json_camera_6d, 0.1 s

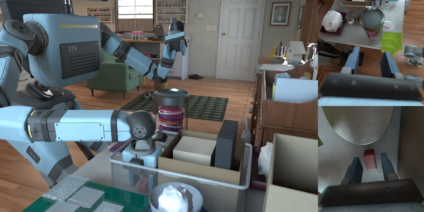R -42 210 726, 2 93 37, 93 11 -34, 44. L 75 -239 1166, -7 79 -61, -93 16 31, 49. Camera 443, 1 -96 -29
{"right": {"position": [-0.042, 0.210, 0.726], "rotation": [0.358, -0.353, 0.864, 0.934, 0.114, -0.340], "gripper": 0.044}, "left": {"position": [0.075, -0.239, 1.166], "rotation": [-0.348, -0.596, -0.723, -0.935, 0.164, 0.315], "gripper": 0.049}}

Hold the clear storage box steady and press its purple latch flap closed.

{"right": {"position": [-0.042, 0.210, 0.726], "rotation": [0.357, -0.353, 0.865, 0.934, 0.114, -0.339], "gripper": 0.044}, "left": {"position": [0.075, -0.239, 1.165], "rotation": [-0.348, -0.598, -0.722, -0.935, 0.164, 0.315], "gripper": 0.049}}
